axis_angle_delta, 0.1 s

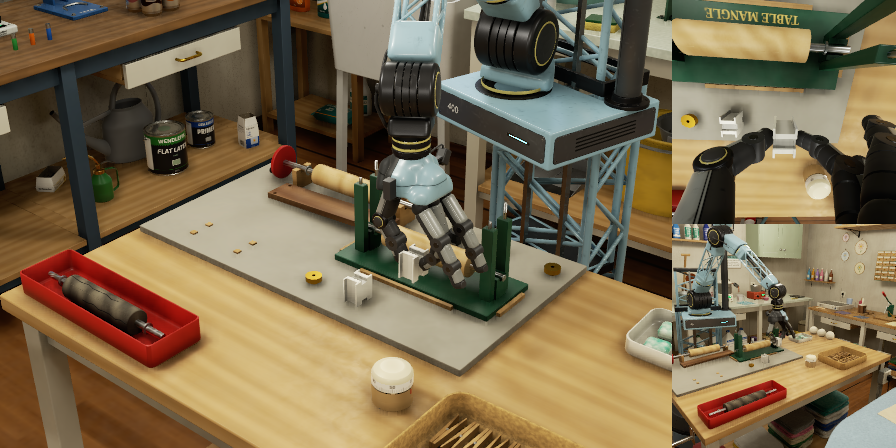R 599 374 132, -1 4 -100, -29 96 4, 24, tips 0 -24 176, 30 107 170, 0 23 178, -30 107 171. Base. Camera 1444 1498 936, -47 -75 -47, -84 54 -2

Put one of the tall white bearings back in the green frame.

position: -3.7 1.0 4.0; rotation: -0.59 0.80 -0.08 0.3; gripper: 0.9; thumb: 0.0 1.4 -0.5; index: 0.0 -0.7 0.4; middle: 0.0 -2.0 -0.7; ring: 0.0 -0.6 0.3
base: 0.0 0.0 0.0
